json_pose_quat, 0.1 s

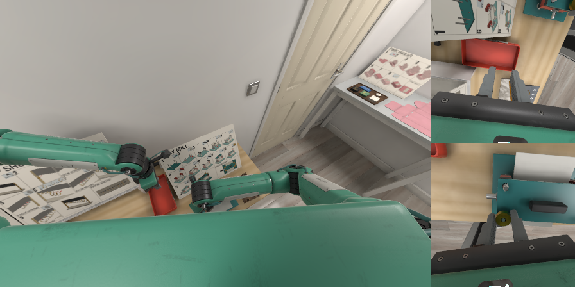R 277 35 127, 0 0 -100, 61 -79 0, 26. L 354 227 257, 1 -2 -100, -92 -40 0, 26. Base. Camera 127 -4 840, 58 -4 -82, -6 -100 0
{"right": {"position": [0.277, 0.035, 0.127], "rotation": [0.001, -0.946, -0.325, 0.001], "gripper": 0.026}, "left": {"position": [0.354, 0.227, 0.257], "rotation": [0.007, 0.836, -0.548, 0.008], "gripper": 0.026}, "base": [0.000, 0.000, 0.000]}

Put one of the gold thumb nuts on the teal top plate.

{"right": {"position": [0.276, 0.035, 0.123], "rotation": [0.001, -0.997, -0.082, 0.002], "gripper": 0.000}, "left": {"position": [0.354, 0.228, 0.258]}}
